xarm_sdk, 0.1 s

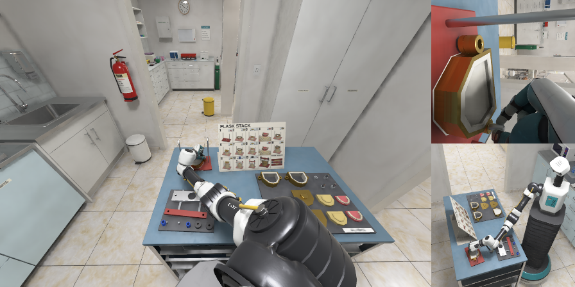R 542 -553 908, -28 -65 -70, 90 -43 3, 0, tips 15 38 124, 16 58 125, 7 45 62, -10 42 56, -22 41 51. Base. Head -51 38. Camera 47 -71 1558, 50 -61 -62, -77 -63 0
arm.set_servo_cartesian([542.4, -553.0, 908.1, 177.4, 45.4, 62.8])
arm.set_gripper_position(0)
arm.move_thumb(14.8, 37.8, 124.1)
arm.move_index(16.1, 57.6, 125.2)
arm.move_middle(6.8, 44.9, 62.3)
arm.move_ring(-10.1, 42.4, 56.1)
arm.move_little(-21.7, 41.4, 51.1)
base.move(0.0, 0.0, 0.0)
head.move(-50.6, 38.0)

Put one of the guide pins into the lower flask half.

arm.set_servo_cartesian([542.2, -553.3, 907.4, 177.5, 45.3, 62.9])
arm.move_thumb(14.8, 39.8, 123.1)
arm.move_index(16.1, 54.5, 124.2)
arm.move_middle(6.8, 45.0, 62.2)
arm.move_ring(-10.6, 42.0, 56.6)
arm.move_little(-21.3, 41.4, 51.1)
